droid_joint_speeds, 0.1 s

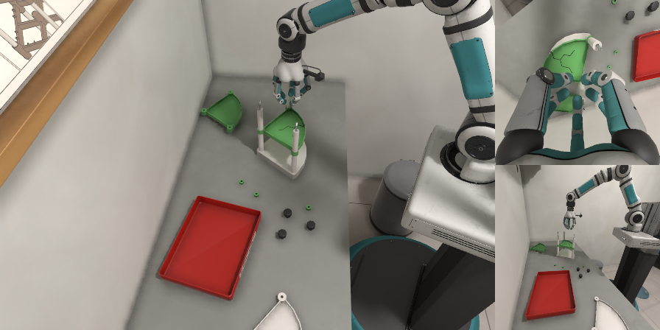R joints 9 26 99 1 56 -39, 599 -79 326, 0 1 -100, 87 50 0, 31, tips 0 -25 146, 21 -7 146, 13 18 145, -13 18 146, -21 -7 145. Torso joints 706. Base. Camera 233 787 1110, 34 -54 -77, -88 -48 -5

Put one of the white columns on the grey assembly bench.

[0.40, 0.41, -0.65, 0.00, 0.24, -0.40, 0.80, 0.000, 0.000, 0.000, 0.000, 0.000, 0.000, 0.000, 0.000, 0.000, 0.000, 0.000, 0.000, 0.000, 0.000, 0.000, 0.000, 0.000, 0.000, 0.00]
